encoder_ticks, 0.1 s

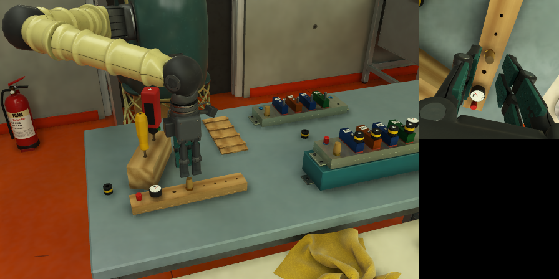R joints 108 31 71 81 107 83 -43, 870 -132 101, 0 0 -100, 100 0 0, 32. Torso joints 554. Base. Camera 1681 -320 677, -82 25 -52, 30 95 -2
3279,2396,2857,2966,3268,2998,1556,32,554,0,0,2048

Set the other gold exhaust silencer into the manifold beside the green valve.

3273,2395,2855,2967,3265,2992,1557,32,554,0,0,2048
